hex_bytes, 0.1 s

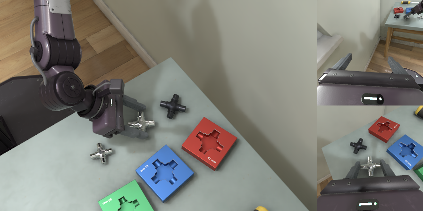R -63 714 362, 67 74 6, 10 0 -100, 61. L -317 555 907, 73 59 -34, -55 22 -80, 110. Camera 742, -3 87 49, 100 3 0

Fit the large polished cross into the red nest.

8468017C77EF7F8817883800800800800800800000
